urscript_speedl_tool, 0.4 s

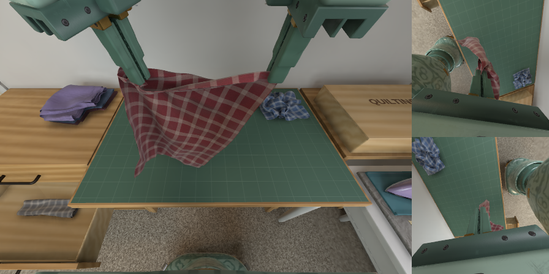R 97 107 200, 0 98 18, -1 18 -98, 2. L -94 110 201, 9 98 15, 50 -17 85, 2. Base. Head 0 52. Camera 1281, 0 78 62, 100 0 0

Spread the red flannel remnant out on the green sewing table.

speedl(in_tool([0.001, 0.000, 0.000, 0.00, 0.00, 0.00]), a=5) # right
rq_move(248) # right
speedl(in_tool([-0.001, 0.000, 0.000, 0.00, 0.00, 0.00]), a=5) # left
rq_move(254) # left
set_base([0.001, 0.032, 0.038])
set_head([0.00, 0.00])
